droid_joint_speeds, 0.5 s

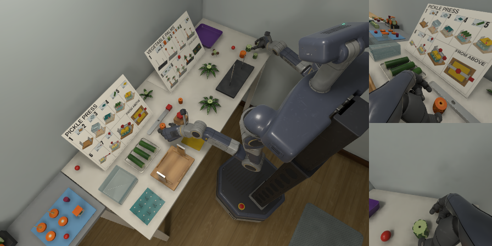R joints 77 41 -75 77 14 -36 90, 599 -463 59, 67 28 -68, 38 -92 0, 36, tips 15 11 124, 15 81 125, 6 43 74, -10 40 66, -21 39 60. L joints 52 -8 -28 109 -16 -46 75, 477 378 64, 72 -12 -68, -17 -99 0, 31, tips 15 -15 124, 15 -79 125, 6 -43 75, -10 -40 66, -21 -39 59. Torso joints 638. Base. Camera -77 639 1170, 40 -28 -87, -63 -78 -3

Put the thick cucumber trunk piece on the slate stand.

[0.01, 0.00, 0.00, 0.01, 0.00, -0.01, -0.01, 0.63, 0.000, 0.000, 0.000, 0.000, 0.000, 0.000, 0.000, 0.000, 0.000, 0.000, 0.000, 0.000, 0.000, 0.000, 0.000, 0.00, 0.00, 0.00, -0.03, -0.01, 0.03, 0.02, 0.68, 0.000, 0.000, 0.000, 0.000, 0.000, 0.000, 0.000, 0.000, 0.000, 0.000, 0.000, 0.000, 0.000, 0.000, 0.000, 0.000, 0.000, 0.000, 0.000]
